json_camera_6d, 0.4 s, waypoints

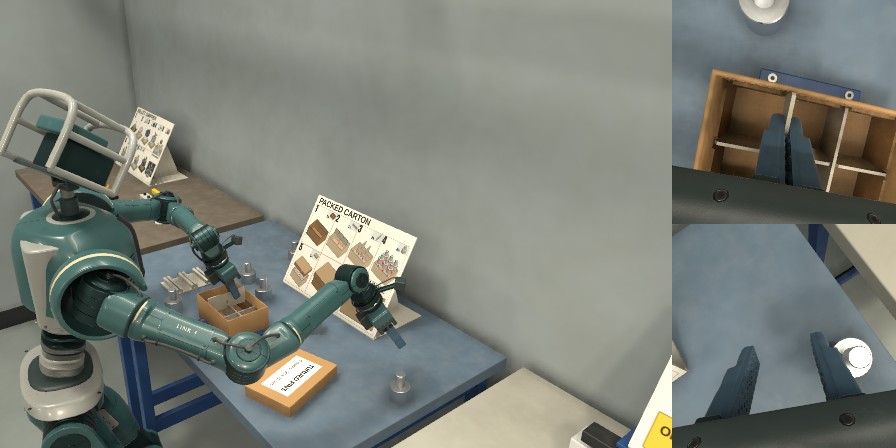R 142 269 1468, 51 70 49, 30 39 -87, 46. L -287 198 1742, 28 76 58, 62 32 -72, 2. Base. Camera 958, 1 -92 -40
{"right": {"position": [0.142, 0.269, 1.468], "rotation": [0.803, -0.595, 0.014, 0.302, 0.386, -0.872], "gripper": 0.046}, "left": {"position": [-0.287, 0.198, 1.742], "rotation": [0.736, -0.560, 0.380, 0.615, 0.319, -0.721], "gripper": 0.002}, "base": [0.000, 0.000, 0.000]}

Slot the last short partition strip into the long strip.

{"right": {"position": [0.142, 0.269, 1.468], "rotation": [0.803, -0.595, 0.014, 0.302, 0.386, -0.872], "gripper": 0.046}, "left": {"position": [-0.288, 0.230, 1.755], "rotation": [0.736, -0.560, 0.380, 0.615, 0.318, -0.722], "gripper": 0.000}, "base": [0.000, 0.000, 0.000]}
